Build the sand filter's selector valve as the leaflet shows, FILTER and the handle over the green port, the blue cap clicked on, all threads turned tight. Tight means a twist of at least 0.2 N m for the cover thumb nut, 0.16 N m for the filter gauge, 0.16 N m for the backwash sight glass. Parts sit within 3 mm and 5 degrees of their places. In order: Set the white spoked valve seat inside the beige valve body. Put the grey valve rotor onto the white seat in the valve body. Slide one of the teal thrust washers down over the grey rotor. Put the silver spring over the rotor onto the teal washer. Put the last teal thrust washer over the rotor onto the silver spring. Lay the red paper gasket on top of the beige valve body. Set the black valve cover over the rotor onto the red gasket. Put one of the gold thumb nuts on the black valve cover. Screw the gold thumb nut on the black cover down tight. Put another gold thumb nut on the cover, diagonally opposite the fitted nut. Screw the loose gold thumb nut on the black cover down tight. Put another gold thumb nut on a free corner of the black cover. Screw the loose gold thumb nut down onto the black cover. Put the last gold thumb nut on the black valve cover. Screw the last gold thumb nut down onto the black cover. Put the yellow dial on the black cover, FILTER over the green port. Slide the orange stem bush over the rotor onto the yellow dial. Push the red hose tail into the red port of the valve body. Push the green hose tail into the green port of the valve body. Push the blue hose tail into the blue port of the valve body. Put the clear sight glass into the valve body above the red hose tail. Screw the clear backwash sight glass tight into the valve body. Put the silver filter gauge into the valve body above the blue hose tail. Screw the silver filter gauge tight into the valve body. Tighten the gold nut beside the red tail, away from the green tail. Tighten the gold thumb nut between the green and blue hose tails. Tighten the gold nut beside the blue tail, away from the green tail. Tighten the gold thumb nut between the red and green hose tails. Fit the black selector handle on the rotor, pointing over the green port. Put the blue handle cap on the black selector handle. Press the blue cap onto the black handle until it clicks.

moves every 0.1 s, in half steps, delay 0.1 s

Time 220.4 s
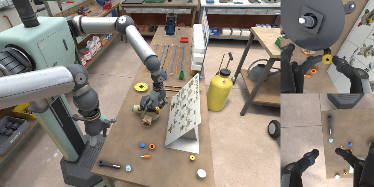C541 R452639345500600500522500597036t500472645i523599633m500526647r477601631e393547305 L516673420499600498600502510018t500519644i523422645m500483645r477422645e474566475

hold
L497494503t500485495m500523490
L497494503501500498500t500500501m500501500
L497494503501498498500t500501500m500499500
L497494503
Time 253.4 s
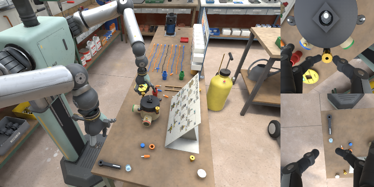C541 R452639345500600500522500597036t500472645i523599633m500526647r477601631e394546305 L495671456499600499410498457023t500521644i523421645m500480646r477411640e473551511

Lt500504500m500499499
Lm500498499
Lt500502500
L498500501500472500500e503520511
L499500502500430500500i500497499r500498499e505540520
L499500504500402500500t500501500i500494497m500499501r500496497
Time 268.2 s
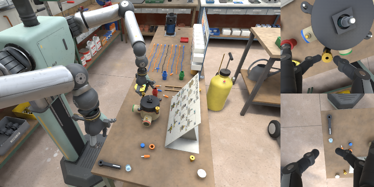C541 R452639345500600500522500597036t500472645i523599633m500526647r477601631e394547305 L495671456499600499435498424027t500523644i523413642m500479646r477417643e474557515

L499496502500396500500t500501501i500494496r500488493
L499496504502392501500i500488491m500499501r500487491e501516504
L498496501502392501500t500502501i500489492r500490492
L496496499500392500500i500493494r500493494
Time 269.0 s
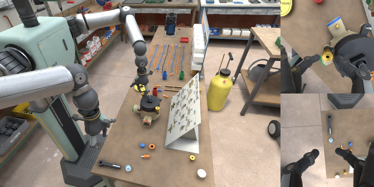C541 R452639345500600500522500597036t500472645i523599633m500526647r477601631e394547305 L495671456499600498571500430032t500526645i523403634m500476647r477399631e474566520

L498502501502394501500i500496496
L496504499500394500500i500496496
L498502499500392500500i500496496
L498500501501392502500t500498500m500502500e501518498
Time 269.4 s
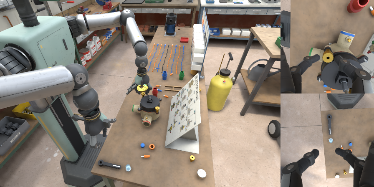C541 R452639345500600500522500597036t500472645i523599633m500526647r477601631e394547305 L495671456499600499600501503032t500526645i523401633m500476647r477398629e474571521

Re502500501 L498498501500392500500t500495500m500505500e502496494
L500498500500392500500m500505500
L498498499500394500500t500495500m500505500e501506498
L498500501501398502500t500495499i500496497m500507498r500501501e502498492
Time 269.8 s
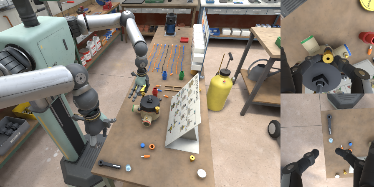C541 R452639345500600500522500597036t500472645i523599633m500526647r477601631e394547305 L495671456499600498568502574026t500523645i523402633m500479647r477398629e474572521

L498498501499436502500t500488495i500499499m500516493r500506505
L496498501500484500500t500481492i500502502m500526488e503492497
L496498501500542500500t500481492i500506505m500526488r500506505
L496496501500588500500t500481492i500506505m500526487r500506505
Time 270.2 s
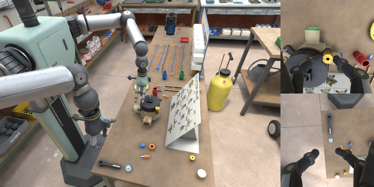C541 R453639345500600500522500597036t500472645i523599633m500526647r477601631e394547305 L495672456499600499526502596020t500521645i523401632m500483645r477401632e474572521

L496496501498610499500i500506505m500526487r500506505e502476492
L498496501499610498500i500506504r500507505
L498496501499610498500r500507504
L498496501498610499500
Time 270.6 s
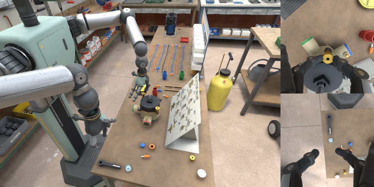C541 R452639345500600500522500597036t500472645i523599633m500526647r477601631e394546305 L495672456499600499584502555019t500521644i523408638m500484645r477408638e474567519

L498496499500610500500t500481492i500504503r500505503
L498496499501610498500i500505503r500507504
L498496499499610498500
L498496499498610499500i500501500
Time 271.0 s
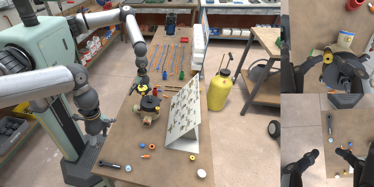C541 R452639345500600500522500597036t500472645i523599633m500526647r477601631e394547305 L495672456499600499597501476019t500521644i523412641m500484645r477415642e474563518

L498496499498612499500i500501500
L495496497498610499500i500502501r500502501
L494498498498610499500i500504502
L494498498500610500500e501492490
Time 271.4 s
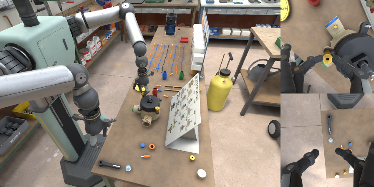C541 R453639345500600500522500597036t500472645i523599633m500526647r477601631e394547305 L495672456499600499549499413019t500520644i523416642m500483645r477419644e474559516

L496498499500612500500t500481493i500503501m500527487
L496498499498604499500t500487495m500521491e500494492
L496498501498564499500t500495499i500499500m500508498
L496498501500524500500t500501500i500498499m500501500
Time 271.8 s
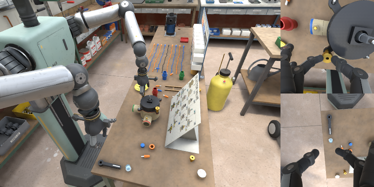C541 R452639345500600500522500597036t500472645i523599633m500526647r477601631e394547305 L495671456499600499471498404016t500518643i523420644m500484646r477420645e474557515

Lm500501499
Lt500501499
Lm500502498
Lt500503500m500500499
Lt500504500m500500499
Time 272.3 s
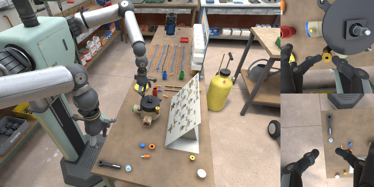C541 R452639345500600500522500597036t500472645i523599633m500526647r477601631e394547305 L495671456498600499461498408022t500520643i523418643m500480646r477420645e474556514

Lt500504500m500500499
Lt500502500
Lt500499500
Lt500499500
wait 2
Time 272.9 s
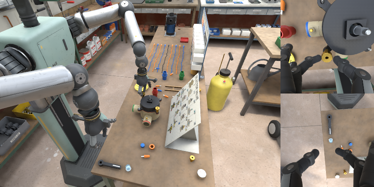C541 R452639345500600500522500597036t500472645i523599633m500526647r477601631e394547305 L495671456498600499461498408025t500522643i523418643m500479645r477420645e474556514

L499496502500454500500
L501494502500408500500
L499496502500390500500
L498496501500388500500t500501501i500493496m500498501r500492496
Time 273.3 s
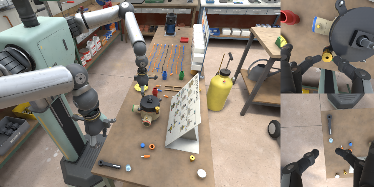C541 R452639345500600500522500597036t500472645i523599633m500526647r477601631e394547305 L495671456499600498503499400025t500522643i523418643m500480645r477420645e474559516

L498498501502386501500i500490494r500489494
L498500501502388501500t500502501i500487492m500497501r500487492
L498500501500388500500t500502501i500488492r500490493e500522506
L498500501499388502500t500502501i500490492m500498501r500491493
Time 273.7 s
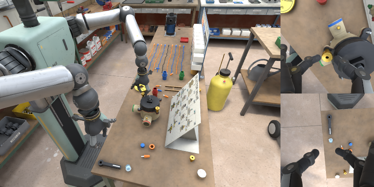C541 R452639345500600500522500597036t500472645i523599633m500526647r477601631e394547305 L495671456499600499577500436028t500524644i523407637m500478646r477409639e474565519

L498500499499388502500i500493494r500490492
L498500501502388501500t500502500
L498500501502390501500i500497497e502516501
L498500499500390500500
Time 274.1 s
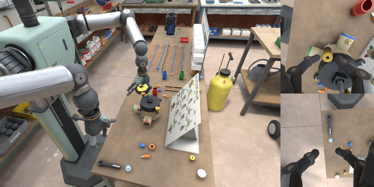C541 R452639345500600500522500597036t500472645i523599633m500526647r477601631e394547305 L495671456499600499599501514032t500525645i523399630m500476647r477399631e474570521

L498498499500386500500r500499499e502514501
L498500501501394502500t500499500m500501500e503500495
L498504501500434500500t500496499i500500501m500506498r500501500
L498508501500476500500t500499500i500499500m500501500r500499499
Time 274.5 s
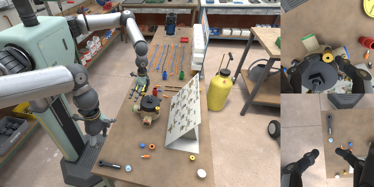C541 R452639345500600500522500597036t500472645i523599633m500526647r477601631e394547305 L495671456499600499561502579032t500526645i523398629m500476647r477398630e474571521

L498506501t500496500m500504500
Lt500496501m500503501
Lt500496500m500504500
Lt500497499m500505498r500501501
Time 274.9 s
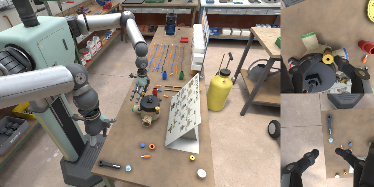C541 R452639345500600500522500597036t500472645i523599633m500526647r477601631e394547305 L495672456499600499557502582025t500523645i523397629m500480647r477397629e474572521

Lt500486494i500502502m500520491r500505504
Lt500476489i500505504m500535481r500506505
Lt500471485i500508507m500540475r500506505
L498496501500502500500m500539476r500506505
L498496501500520500500t500471486i500506505m500540476r500506505
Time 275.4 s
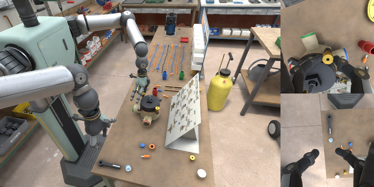C541 R452639345500600500522500597036t500472645i523599633m500526647r477601631e394547305 L495673456498600499557502582020t500521644i523402633m500484645r477402633e474572521

L498496501498540499500i500507505r500507505
L498496501499550498500r500507504
L498496501501548498500r500507504e503484490
L498496499500530500500i500503502m500540475r500507504
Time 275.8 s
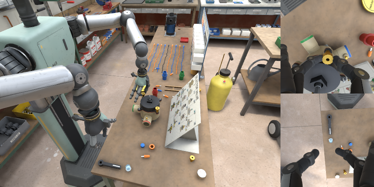C541 R452639345500600500522500597036t500472645i523599633m500526647r477601631e394547305 L495673456499600498575502566019t500520644i523410639m500483645r477410639e474571521

L498496499500510500500i500503502r500507504
Lr500507504
hold
Lr500505502
